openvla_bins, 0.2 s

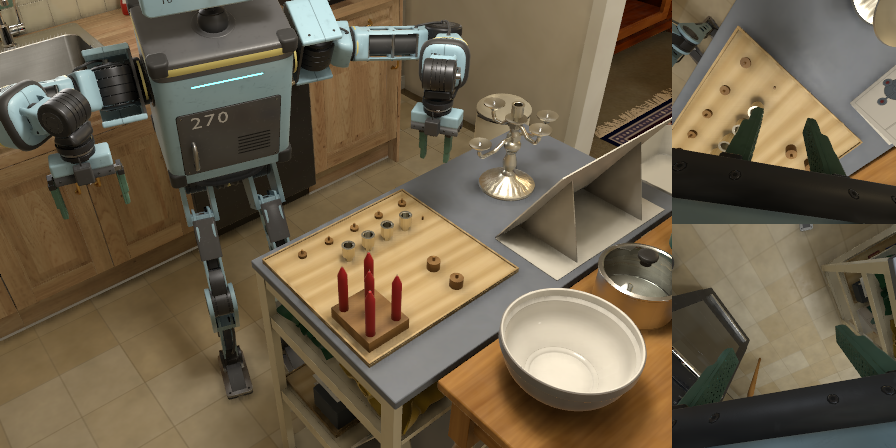R -483 -40 1330, 4 78 63, 93 -26 26, 110. L 237 -166 1583, 5 77 63, 91 22 -34, 46. Base. Camera 1077, -4 -78 -63

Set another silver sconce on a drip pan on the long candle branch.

128 128 128 128 128 128 255 102 152 126 128 111 116 106 128 128 128
